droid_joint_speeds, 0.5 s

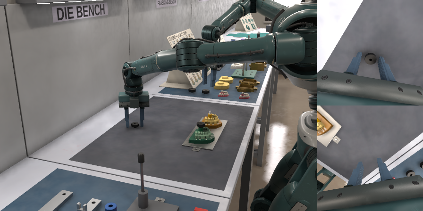R joints 115 45 -126 117 -82 66 6, 399 -194 976, 0 0 -100, 86 -52 0, 36. L joints 84 8 -109 42 101 -72 149, 609 111 875, 1 0 -100, -90 -43 -1, 42. Torso joints 438. Base. Camera 100 1180 1355, 34 -88 -33, -93 -36 -1

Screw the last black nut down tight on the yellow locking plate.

[0.00, 0.00, 0.00, 0.00, 0.00, 0.00, 0.00, 0.67, 0.00, 0.00, 0.00, 0.00, 0.00, 0.00, 0.00, 1.00, 0.000, 0.000, 0.000, 0.000]
